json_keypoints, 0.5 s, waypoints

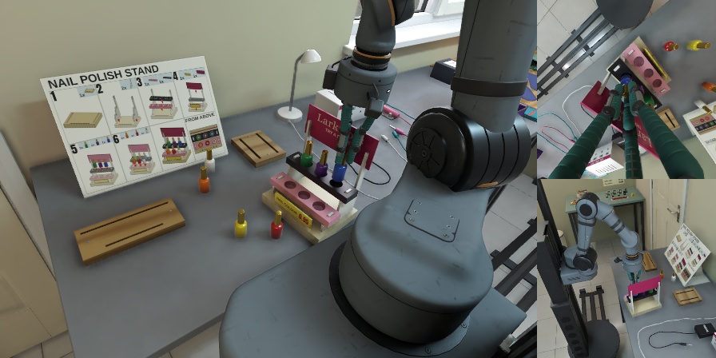R 346 -221 185, 0 -1 -100, -13 99 -1, 13. Base. Camera -16 258 582, 61 -47 -64, -56 -82 8
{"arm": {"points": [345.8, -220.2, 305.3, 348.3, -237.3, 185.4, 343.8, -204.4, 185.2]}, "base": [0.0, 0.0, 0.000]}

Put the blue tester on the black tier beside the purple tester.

{"arm": {"points": [346.6, -219.3, 293.5, 348.8, -232.9, 173.5, 345.0, -207.0, 173.4]}, "base": [0.0, -0.2, 0.000]}
